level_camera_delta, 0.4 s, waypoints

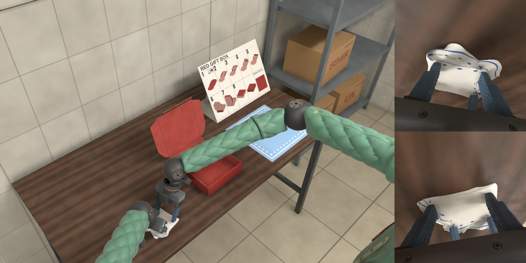R -129 1197 828, -21 93 -30, 82 0 -57, 72. L -157 1197 771, 17 91 37, -90 -1 43, 57. Base. Camera 1214, 0 68 74, 100 0 0

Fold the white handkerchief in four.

R504512504501498499505 L499513494498499500506
